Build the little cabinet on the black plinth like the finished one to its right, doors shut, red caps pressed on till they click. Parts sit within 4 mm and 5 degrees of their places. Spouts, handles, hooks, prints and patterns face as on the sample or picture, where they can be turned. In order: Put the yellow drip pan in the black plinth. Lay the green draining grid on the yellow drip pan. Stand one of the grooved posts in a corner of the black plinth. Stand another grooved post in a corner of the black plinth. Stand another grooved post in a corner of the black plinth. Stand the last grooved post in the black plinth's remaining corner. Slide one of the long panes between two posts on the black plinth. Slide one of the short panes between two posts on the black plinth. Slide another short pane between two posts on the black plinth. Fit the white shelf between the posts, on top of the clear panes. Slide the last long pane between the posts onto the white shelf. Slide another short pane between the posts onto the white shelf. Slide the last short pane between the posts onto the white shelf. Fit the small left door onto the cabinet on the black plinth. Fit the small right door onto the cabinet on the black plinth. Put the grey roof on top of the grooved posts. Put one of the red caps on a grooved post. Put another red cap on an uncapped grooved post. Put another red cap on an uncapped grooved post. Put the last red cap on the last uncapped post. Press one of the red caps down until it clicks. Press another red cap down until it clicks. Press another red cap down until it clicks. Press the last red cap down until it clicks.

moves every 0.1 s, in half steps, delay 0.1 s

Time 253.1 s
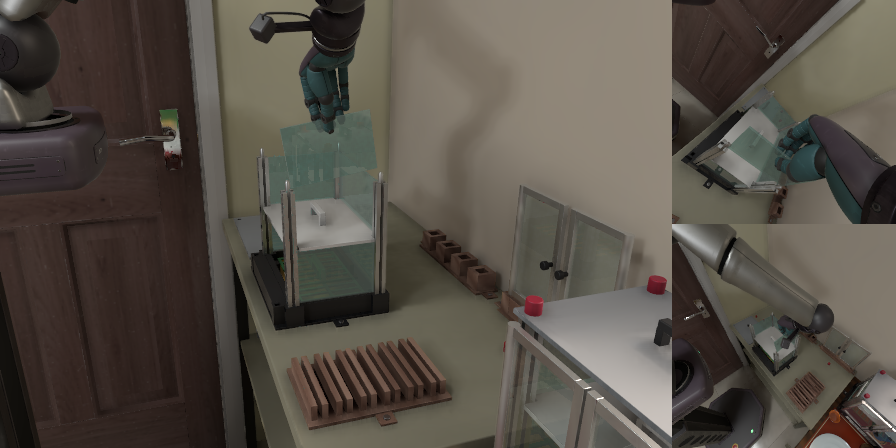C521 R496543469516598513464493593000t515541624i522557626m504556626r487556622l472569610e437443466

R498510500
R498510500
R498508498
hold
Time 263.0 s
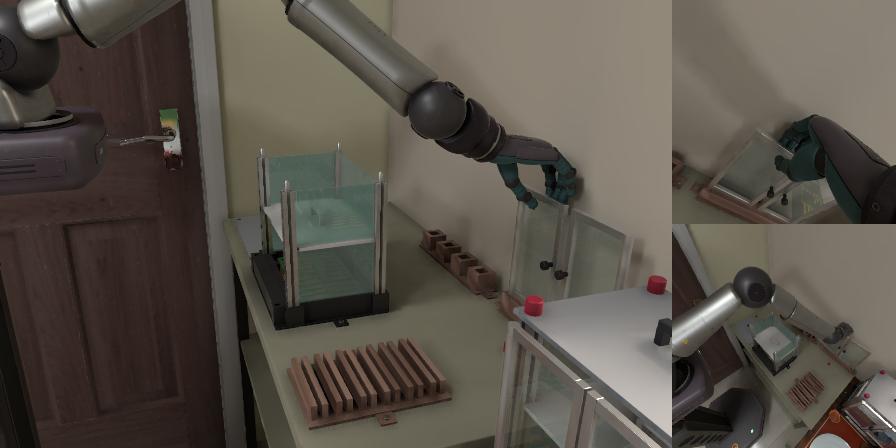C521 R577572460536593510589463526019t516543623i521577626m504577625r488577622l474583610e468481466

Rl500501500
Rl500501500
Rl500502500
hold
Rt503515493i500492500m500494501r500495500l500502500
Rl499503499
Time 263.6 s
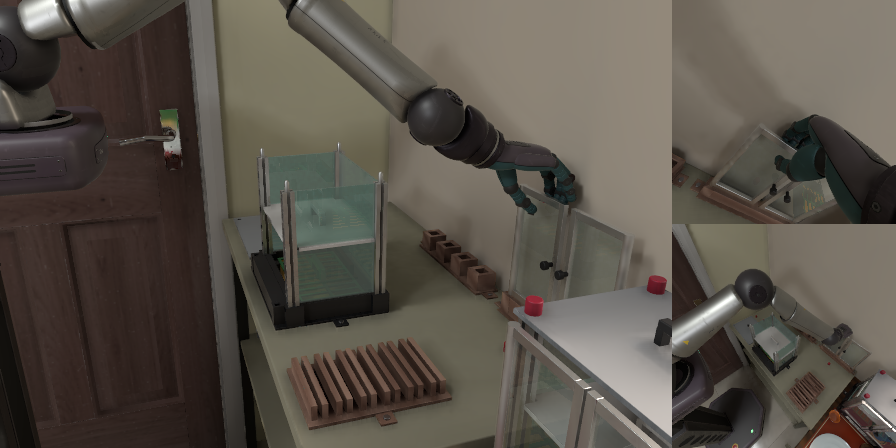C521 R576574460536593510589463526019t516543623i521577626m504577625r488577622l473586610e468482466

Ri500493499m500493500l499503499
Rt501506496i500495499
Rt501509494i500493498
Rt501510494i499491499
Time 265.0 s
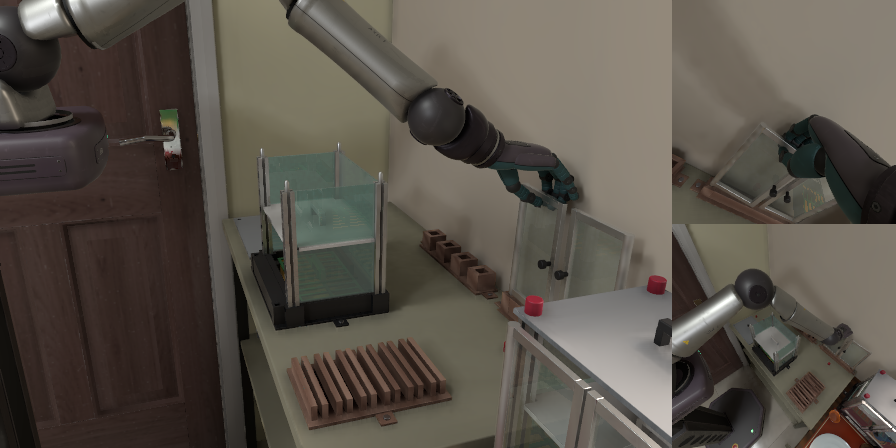C521 R576573460536593510589463526000t518557618i521570626m503569625r488572622l472589609e468482466

R494428499
R484414496
R467412491
R434430484
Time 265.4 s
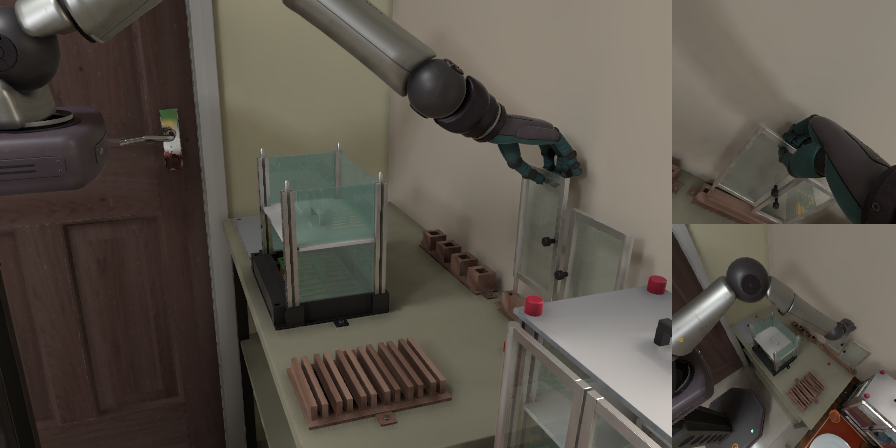C521 R576563460536593510589463526000t518557618i521570626m503569625r488573622l472589609e465476466

R402452479
R377474474
R362486469
R356492467
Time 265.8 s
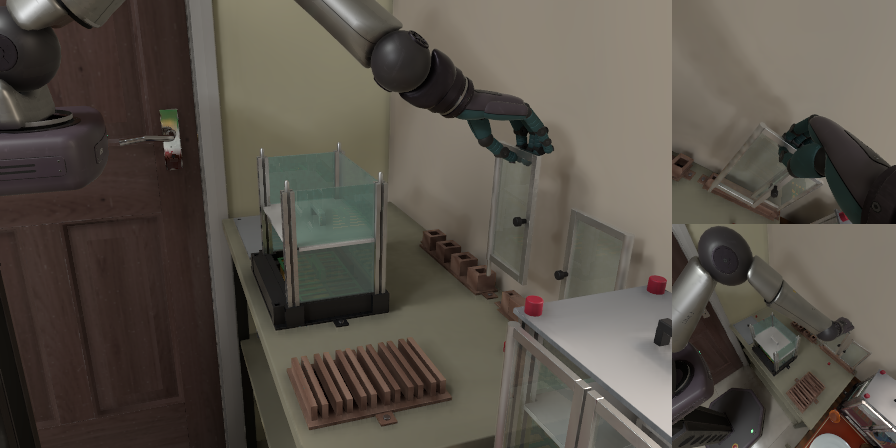C521 R561555456536593510589463526000t518557618i521570626m503569625r488573622l472589609e457463467

R354494466500498500500
R354494466
R354494468
R356494467
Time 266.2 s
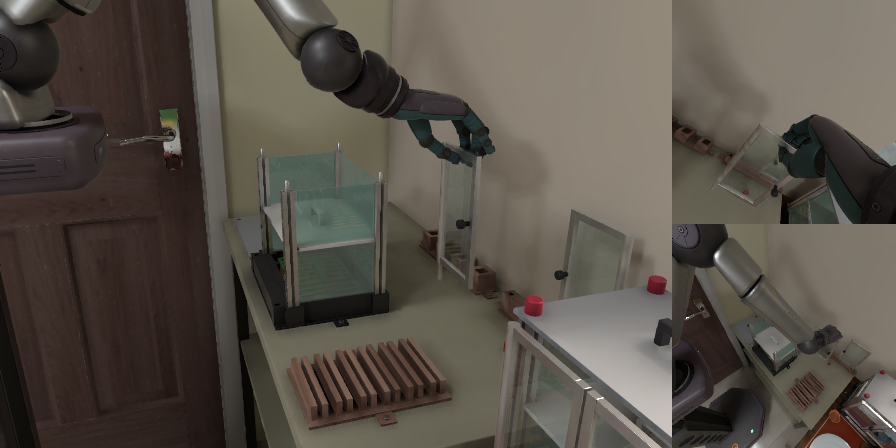C521 R539554451536593510589462527000t518557618i521570626m503569625r488573622l472589609e448452466

R360496469
R377512472
R399528477
R434540484
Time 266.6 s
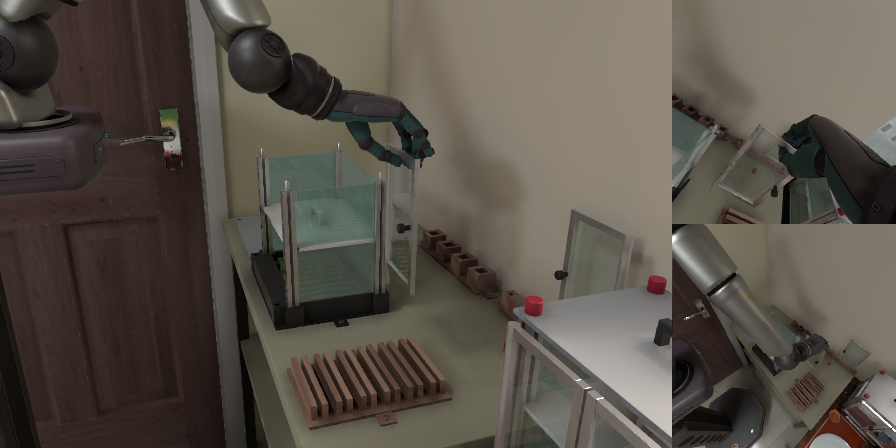C521 R518554446536593510589462527000t518557618i521570626m503569625r488573622l472589609e439444463

R463540491
R484528496
hold
hold
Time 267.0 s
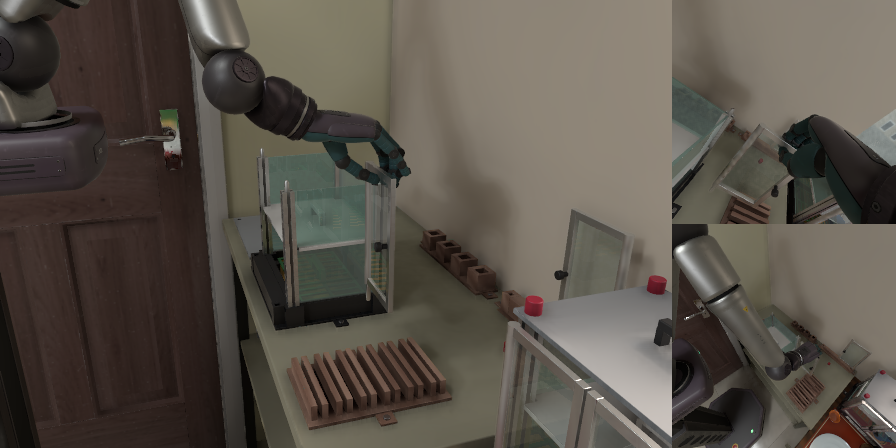C521 R512560445536593510589463527000t518557618i521570626m503569625r488573622l472589609e442446462

hold
hold
hold
B492500500
B478501500
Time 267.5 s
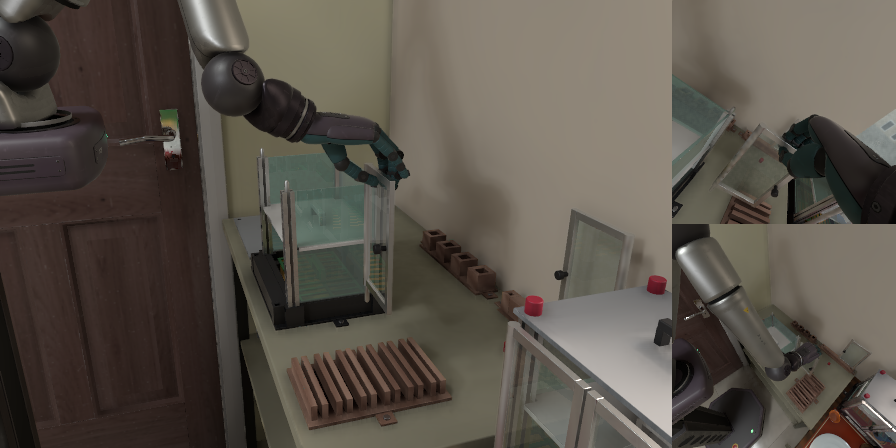C521 R512561445536593510589463527000t518557618i521570626m503569625r488573622l472589609e442447461

B461501500
R490494497502500498500 B449501500
B442501500
B442502500
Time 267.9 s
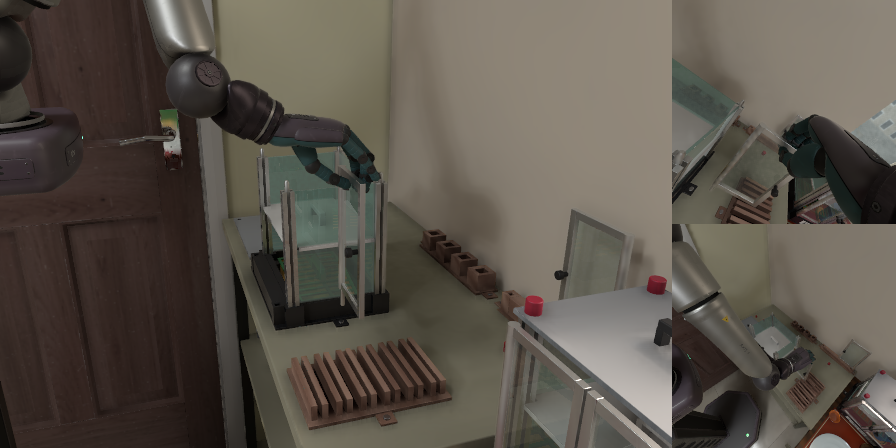C521 R498561441536593510589463527000t518557618i521570626m503569625r488573622l472589609e429446458

B448501500
B459501500
B474500500
B490501500
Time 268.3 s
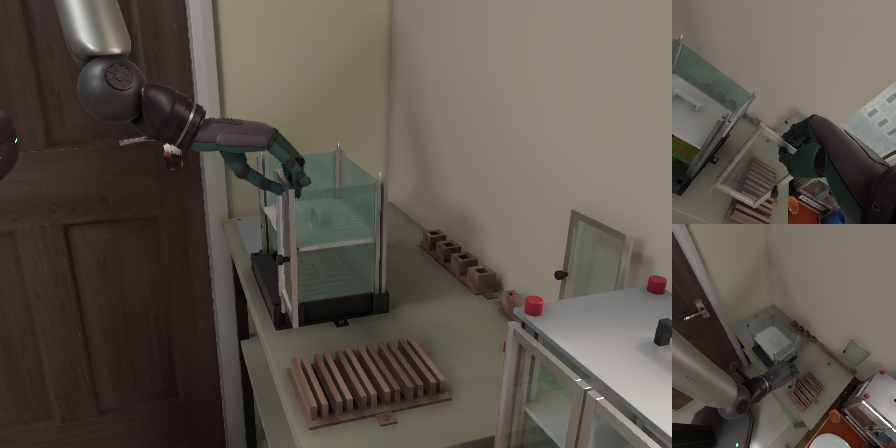C521 R477560435536593511589462527000t518557618i521570626m503569625r488573622l472589609e408447452

hold
hold
hold
hold
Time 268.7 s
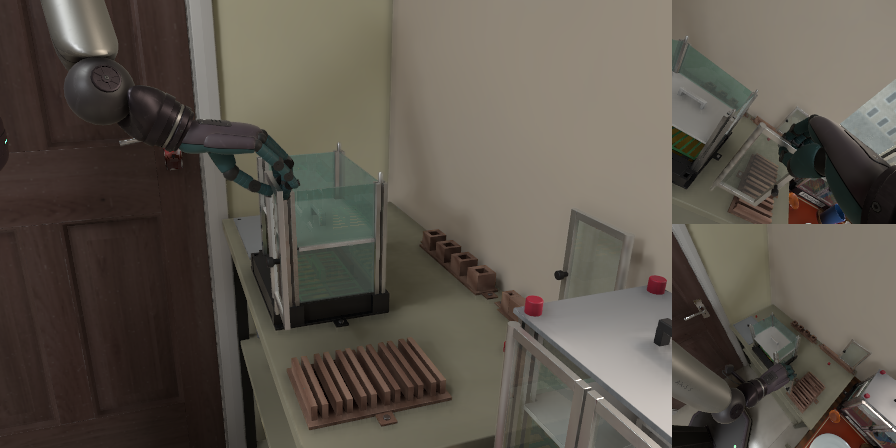C521 R475561435536593511589462527000t518557618i521570626m503569625r488573622l472589609e406447451

hold
hold
hold
R498496500
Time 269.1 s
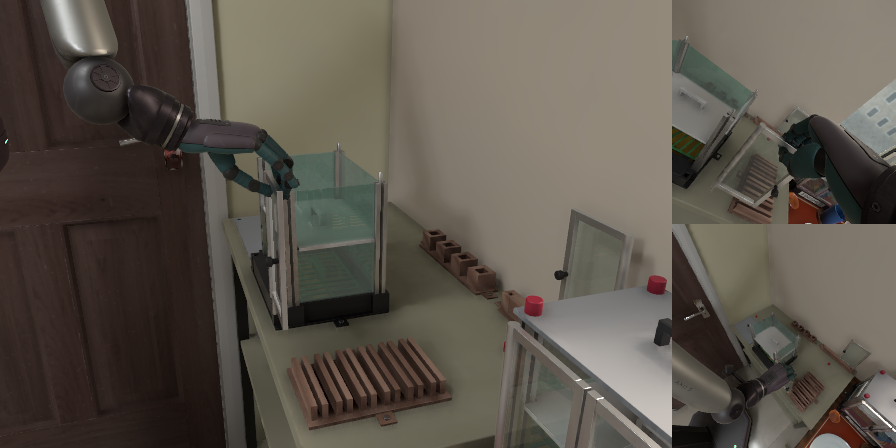C521 R475561435536593511589462527000t518557618i521570626m503569625r488573622l472589609e406447451

R496486500
R495474507
R490460523
R484456548
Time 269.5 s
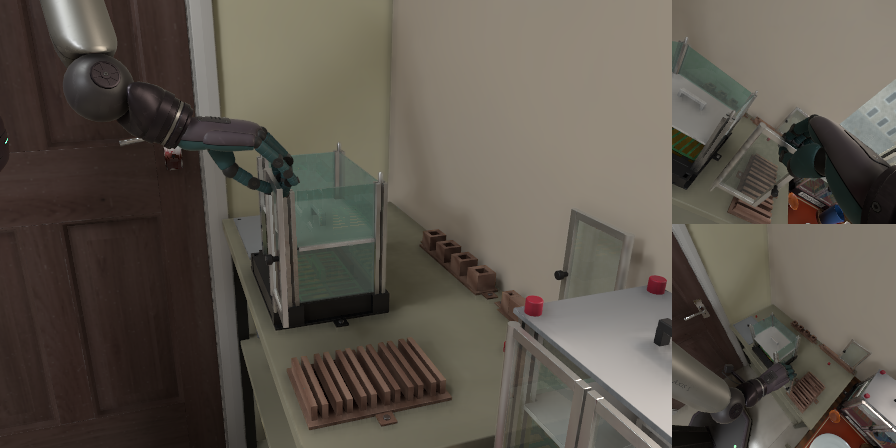C521 R475559435536593511589462527000t518557618i521570626m503569625r488573622l472589609e404446451

R478464580502498500500
R470480609
R466494628502496500500
R463500636
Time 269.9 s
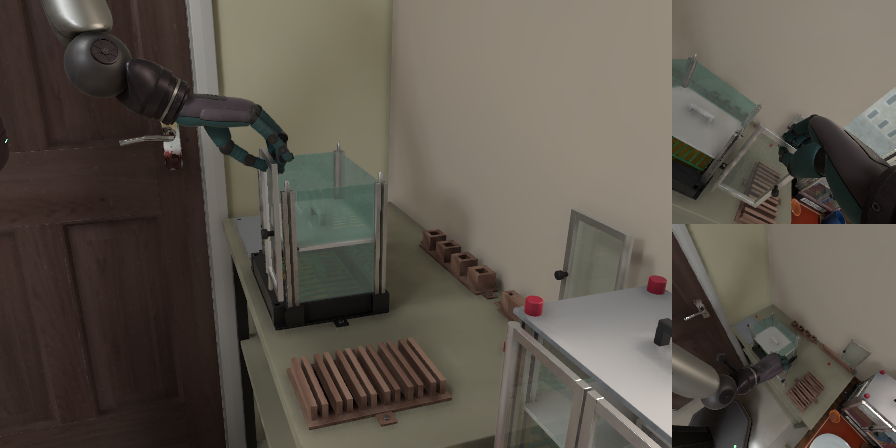C521 R472554445536593512589462527000t518557618i521570626m503569625r488573622l472589609e396440455

R461502638502496500500
R461502638
R461504640502496500500
R461504638e464498566
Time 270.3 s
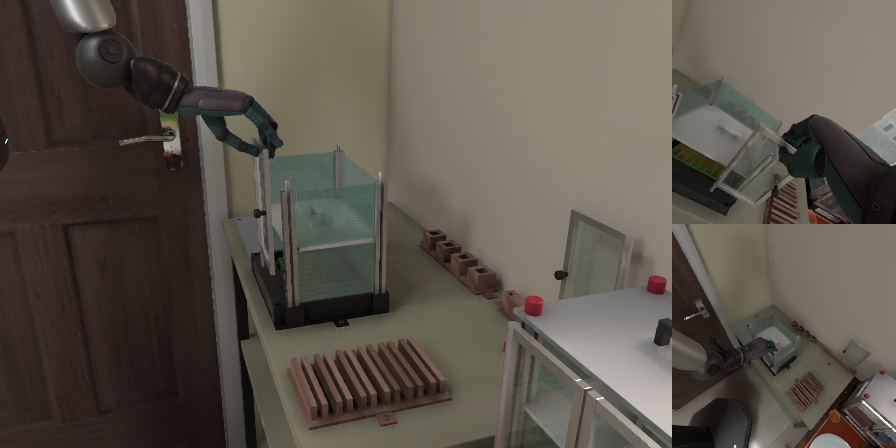C521 R467554467536592513588462528000t518557618i521570626m503569625r488573622l472589609e390438464

R461504638502496500500e464500568
R461506634
R467518616502498502500
R473534593502498502500
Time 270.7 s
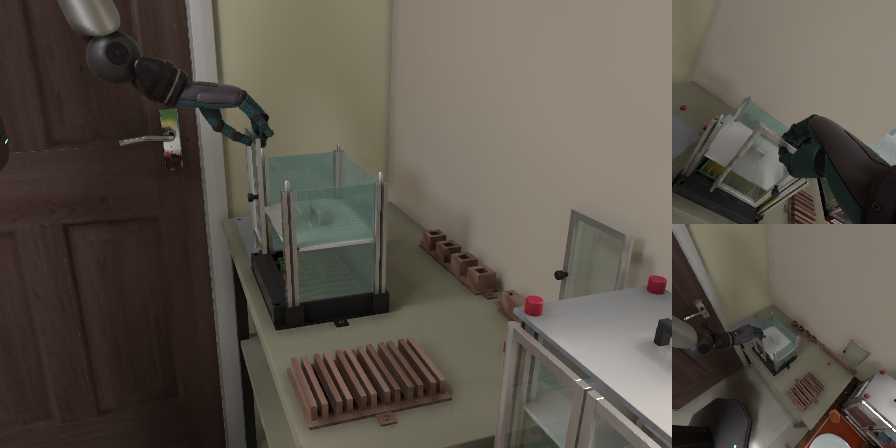C521 R461555489536592514588462529000t518557617i521570626m503569625r488573622l472589609e385438474

R483542558502498500500
R489542531
hold
R496514502
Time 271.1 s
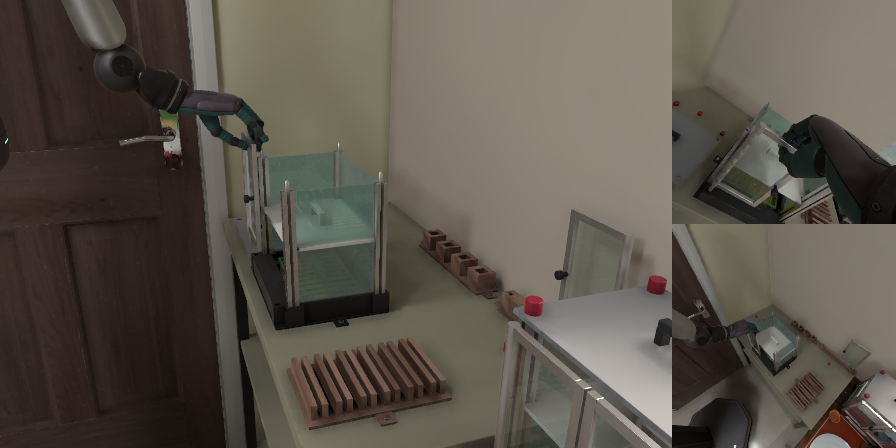C521 R457561502535592515587462530000t518557617i521570626m503569625r488573622l472589609e386442483

R498502498
hold
hold
hold
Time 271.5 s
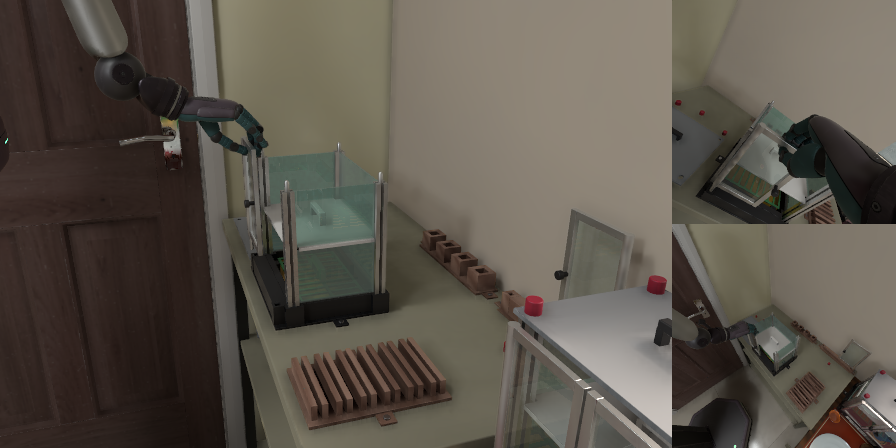C521 R457563503535592515587462530000t518557617i521570626m503569625r488573622l472589609e387443485

hold
R500498496
R499498494
hold
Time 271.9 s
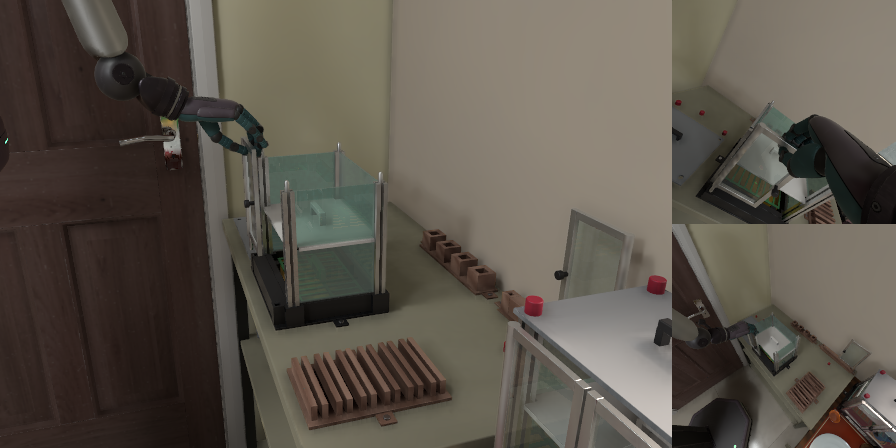C521 R457563502535592515587462530000t518557617i521570626m503569625r488573622l472589609e387443485

hold
hold
hold
R506502499
R512506501502500502500
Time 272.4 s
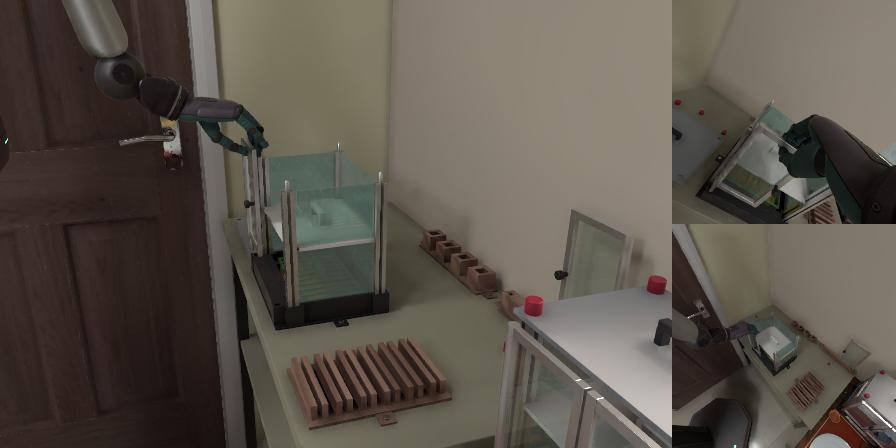C521 R457563502535592515587462530000t518557617i521570626m503569625r488573622l472589609e388443484

R512506501
R508502499
hold
hold
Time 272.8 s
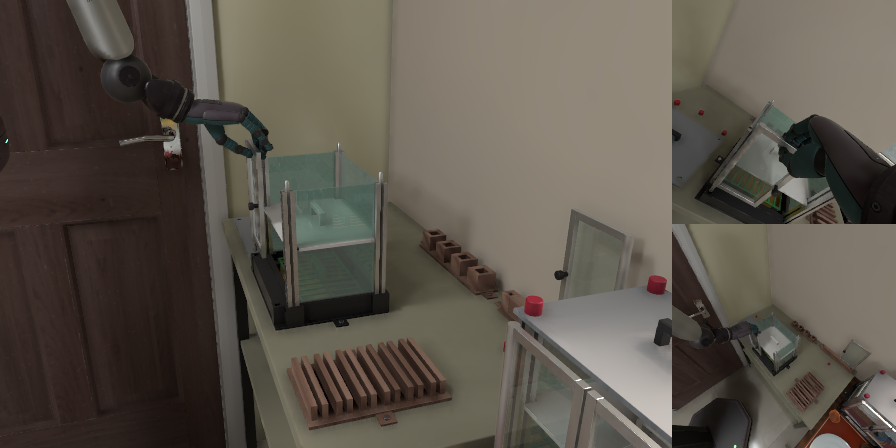C521 R459564503534593516588462530000t518557617i521570626m503569625r488573622l472589609e389444485

hold
R500498500500502498500
hold
R498500500
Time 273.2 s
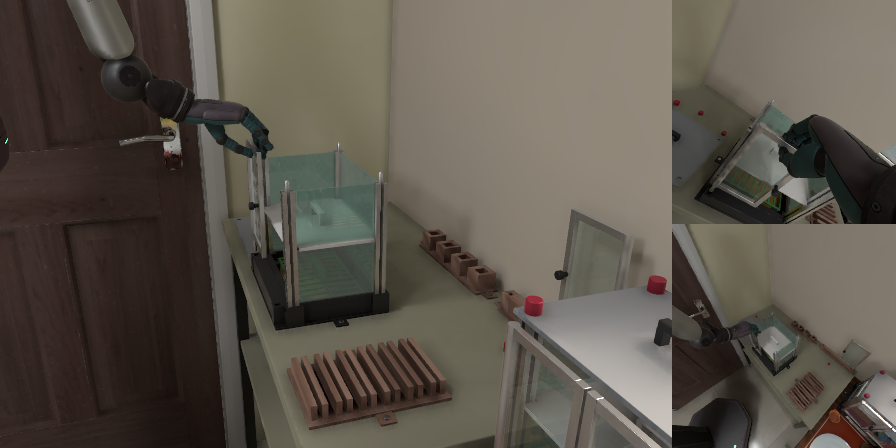C521 R459564503535592516588462530000t518557617i521570626m503569625r488573622l472589609e389444485

R498504498
R498510498
R498514498
R498516498
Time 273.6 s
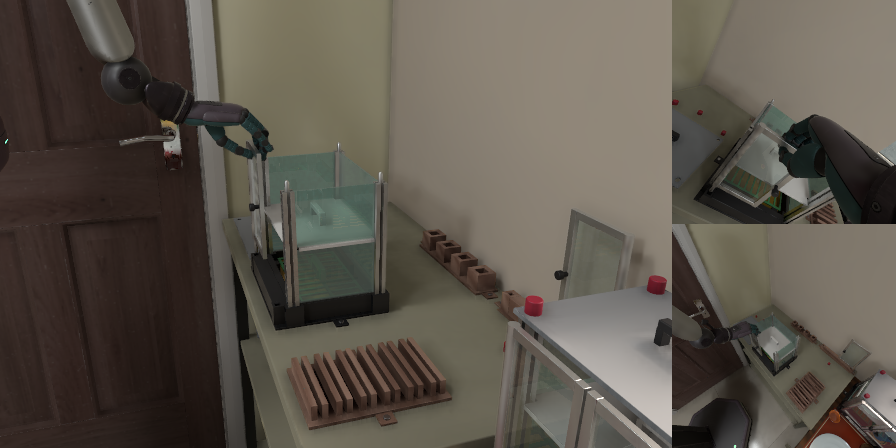C521 R459565503535592515588462529000t518557617i521570626m503569625r488573622l472589609e390445486

R498514498
hold
hold
hold
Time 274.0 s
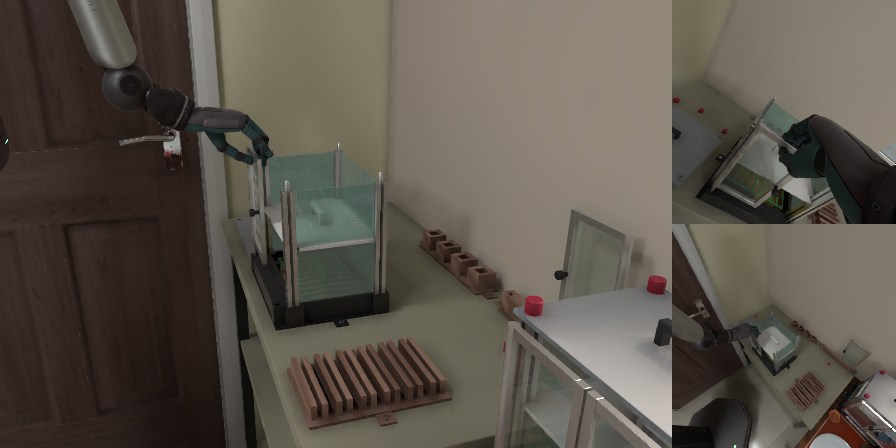C521 R459567503535592515588462529000t518557617i521570626m503569625r488573622l472589609e392447487

hold
R500504496
R500512496
R500520496
R498524498
R498526496
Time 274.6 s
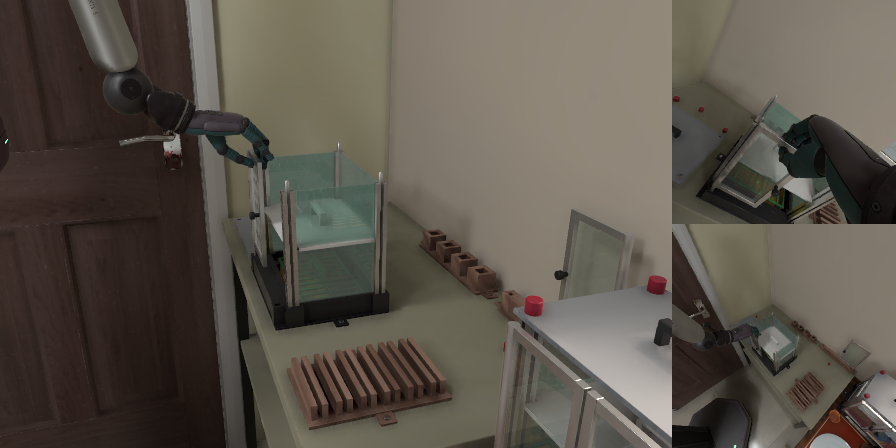C521 R459569503535592516588462529000t518557617i521570626m503569625r488573622l472589609e393448488

R498522496
R500514496
hold
hold
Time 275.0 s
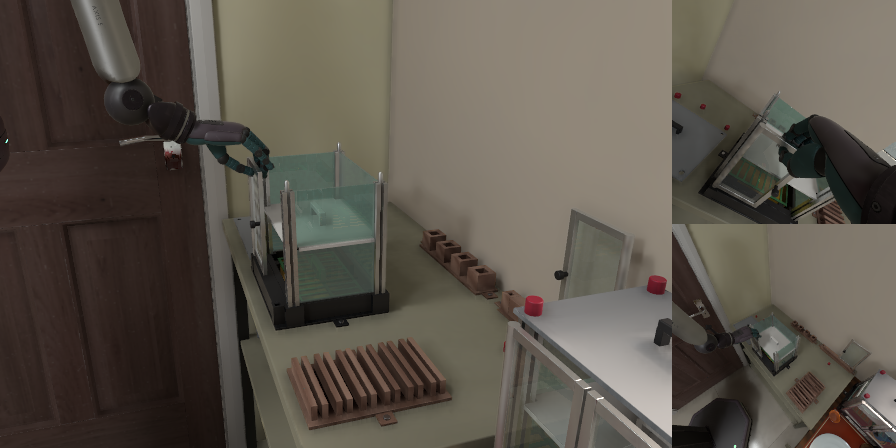C521 R459573503535592516588462529000t518557617i521570626m503569625r488573622l472589609e396452490

hold
hold
Rt494480508i500506500m500507500r500507500
Rt493475508i500507500m500506499r500508500
Rt493474508i500508500m500506499r500506500
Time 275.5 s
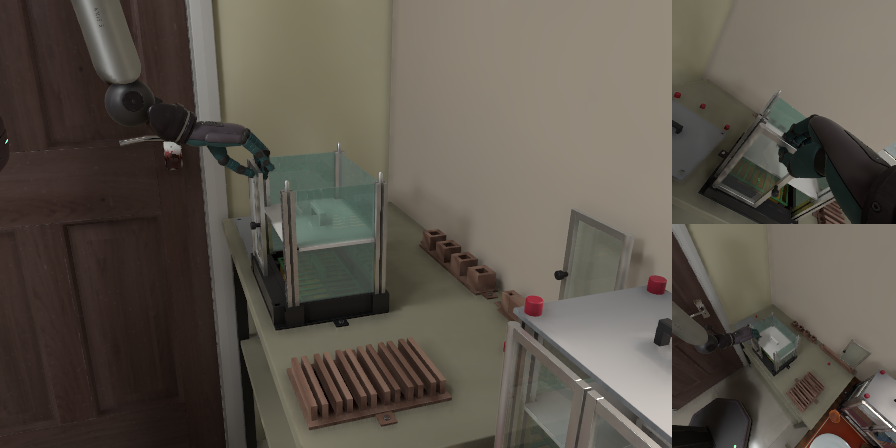C521 R459573503535592516588462529001t517555619i521571626m503570625r488574622l472589609e396452490

R498500498t498491502i500503500m500504500r500499500
Rt501506499i500500499m500502501
Rt502511497i500498499m501500501
hold
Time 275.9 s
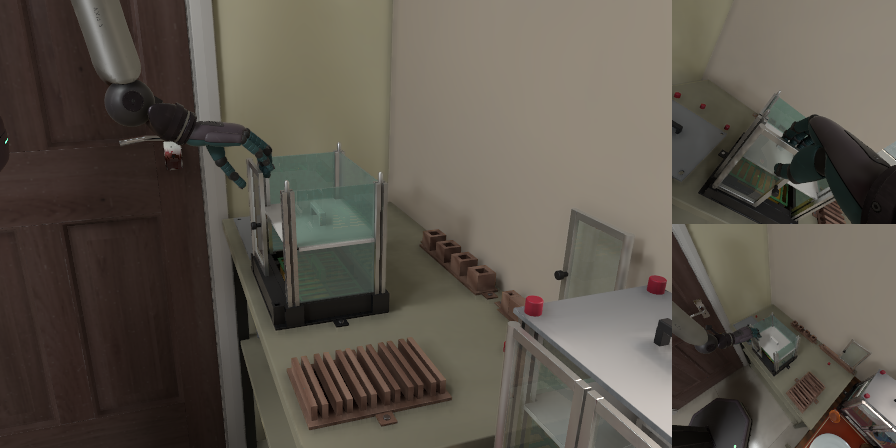C521 R459573503535592516588462529028t512535626i521577626m503577625r488578622l472589609e396452491

Rt501504498
Rt500502499
hold
hold
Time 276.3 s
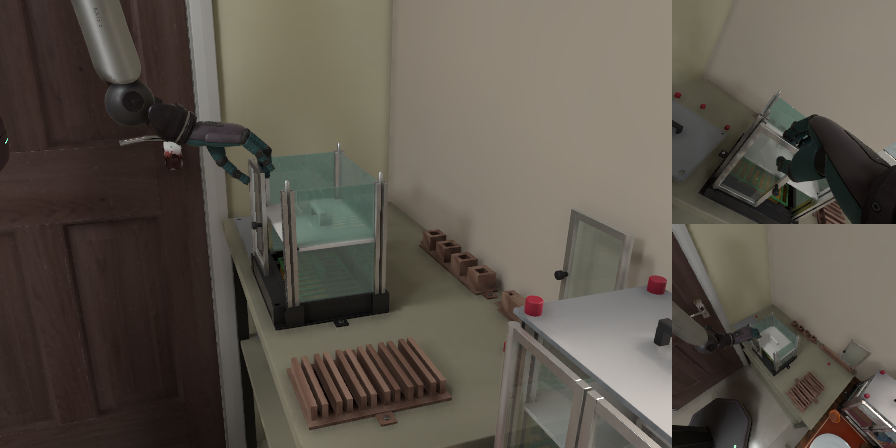C521 R459573503535592516588462529018t513543623i521576625m504576625r488577622l472589609e396452491

hold
hold
hold
hold
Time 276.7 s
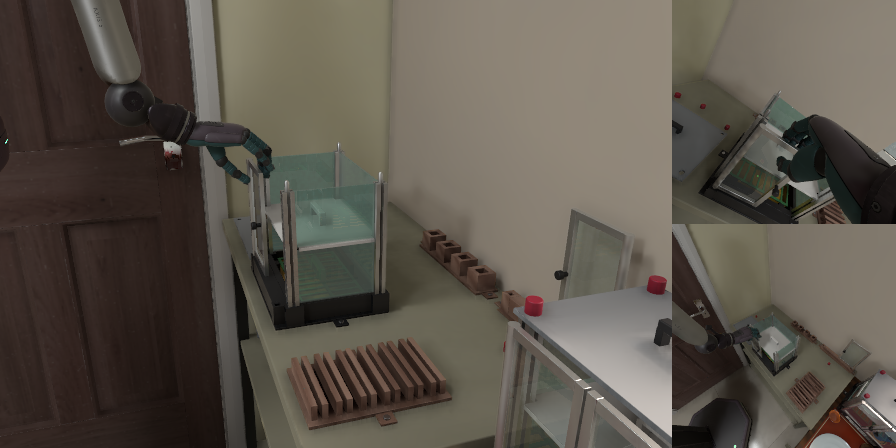C521 R459573503535592516588462529018t513543623i521576625m504576625r488577622l472589609e396452491

hold
hold
hold
R498486496
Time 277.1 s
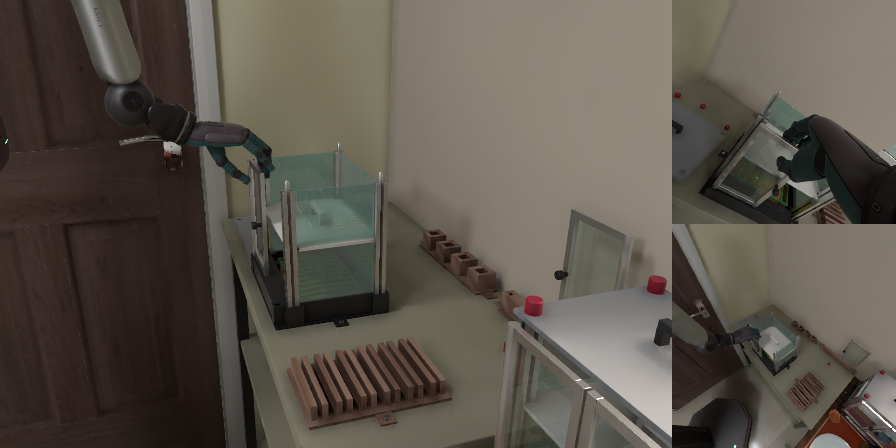C521 R459573503535592516588462529018t513543623i521576625m504576625r488577622l472589609e396452491

R500468496
R501438494
R507414487
R527414467
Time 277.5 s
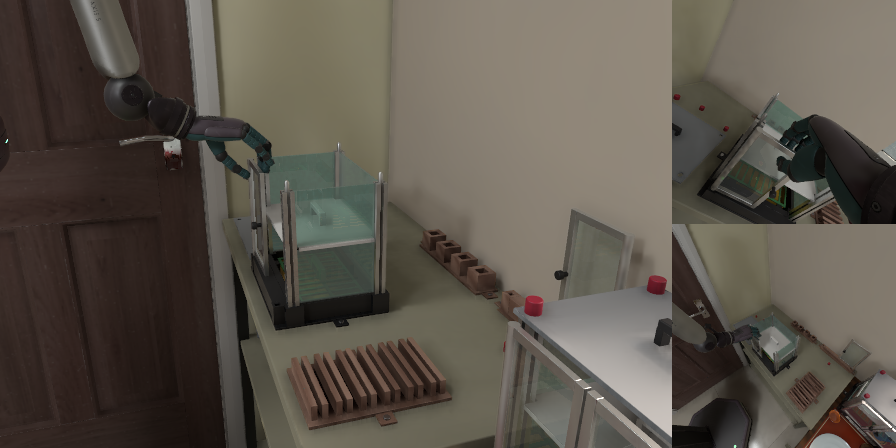C521 R460570503535592516588462529018t513543623i521576625m504576625r488577622l472589609e394449488

R553430445
R581454420500502500500
R597472404498502500500e537500442
R607482395e551510443
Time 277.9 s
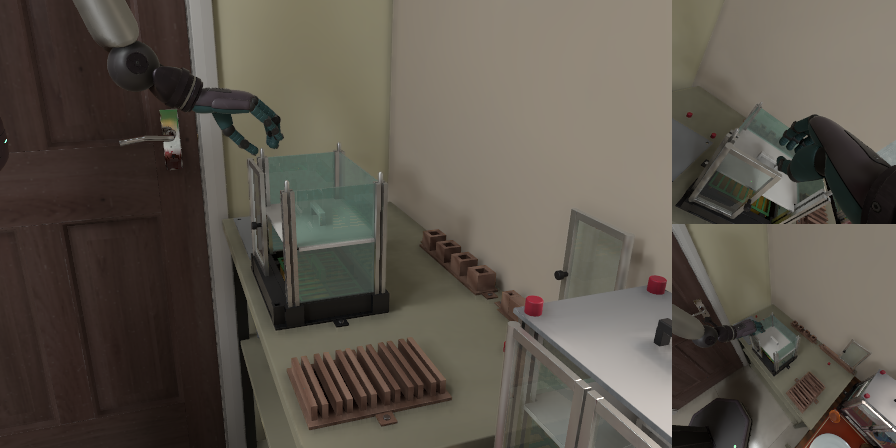C521 R466558496535592516588462529018t513543623i521576625m504576625r488577622l472589609e389441478

R608484391e557516442
R610486389e558520438
R610486389500502498500e556524434
R610488389498502498500e556528434
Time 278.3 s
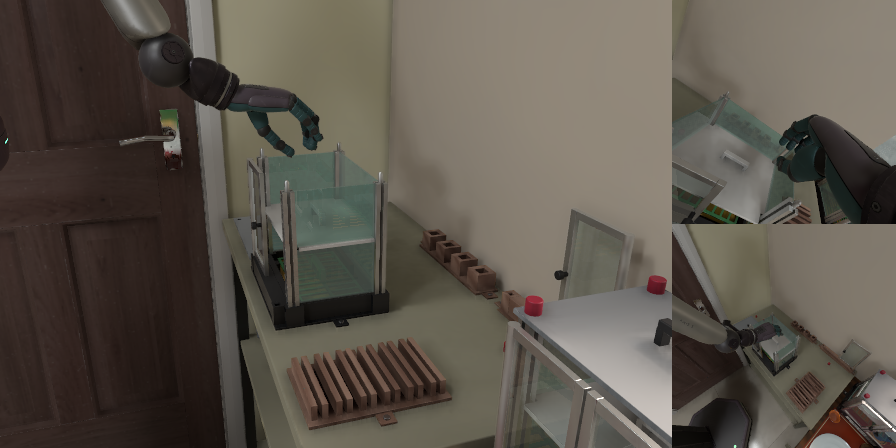C521 R484555480535593515588462529018t513543623i521576625m504576625r488577622l472589609e398443469

R608486391
R603486396498502500500
R595488403
R575490423
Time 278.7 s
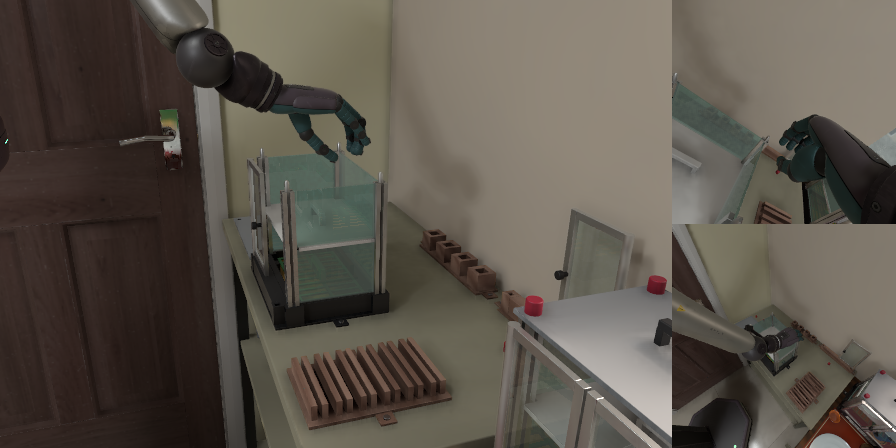C521 R501554464535593513588462528018t513543623i521576625m504576625r488577622l472589609e406448458

R555492443500502498500
R529494469
R513496485
hold
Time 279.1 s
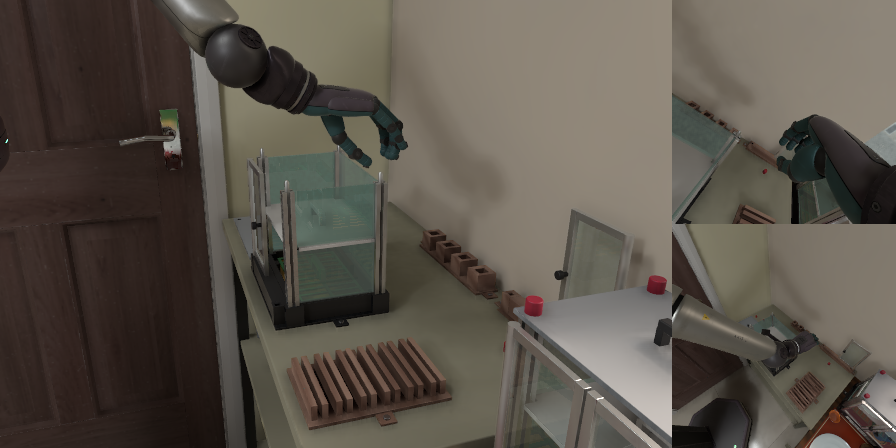C521 R512553453535593513588462528018t513543623i521576625m504576625r488577622l472589609e411452451

hold
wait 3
R498498500
R496498502
hold
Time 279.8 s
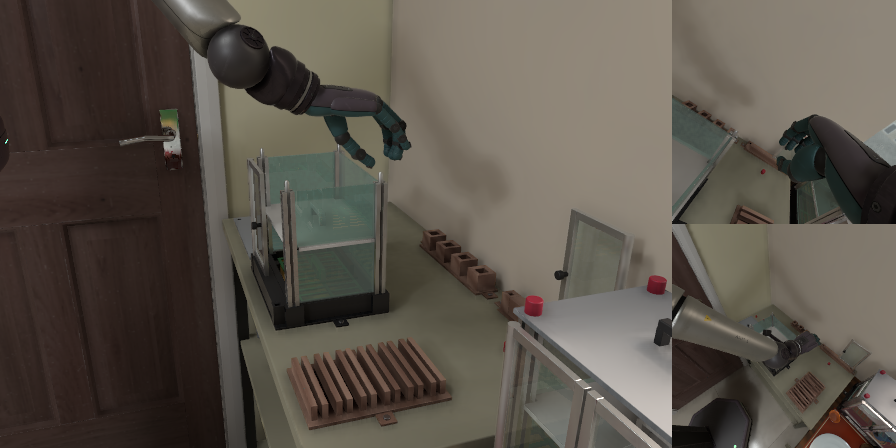C521 R513553453536592513588462528018t513543623i521576625m504576625r488577622l472589609e412452451

hold
hold
hold
B504500500
B513500500
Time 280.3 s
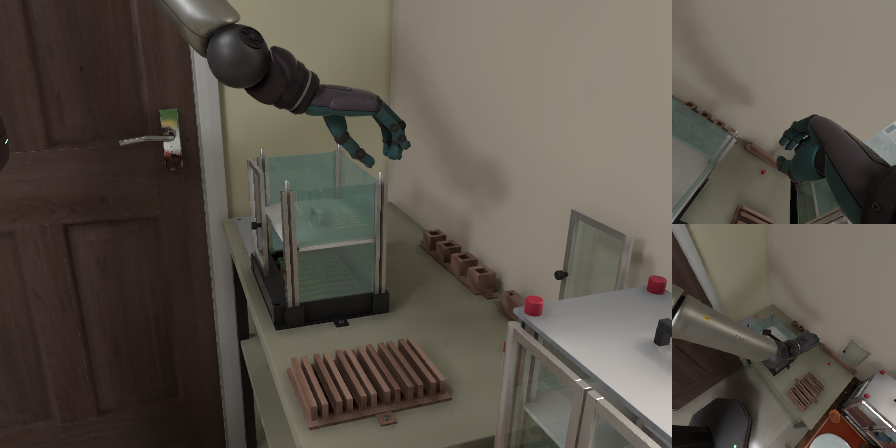C521 R512553453536592513588462528018t513543623i521576625m504576625r488577622l472589609e411452451

B527500500
B541500500
B551499500
B555499500
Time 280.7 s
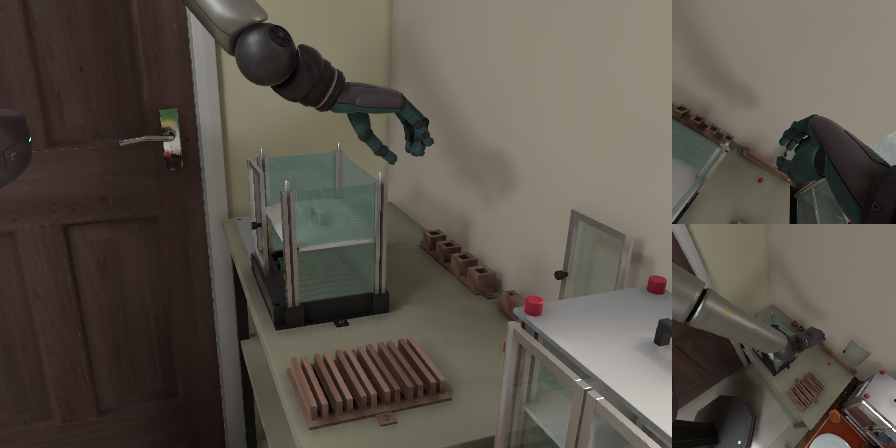C521 R524552456536592513588462528018t513543623i521576625m504576625r488577622l472589609e421452454

B554499500
B548500500
B539500500
B526500500
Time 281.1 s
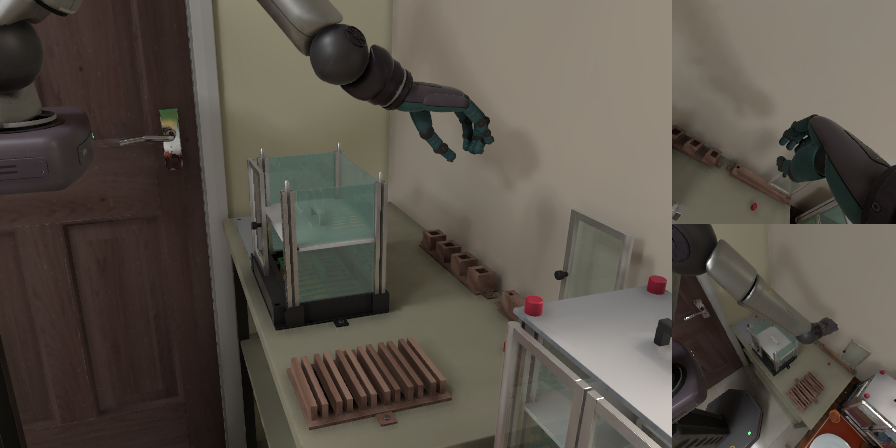C521 R546553463536593513588462528018t513543623i521576625m504576625r488577622l472589609e442452460

B512500500
hold
hold
hold
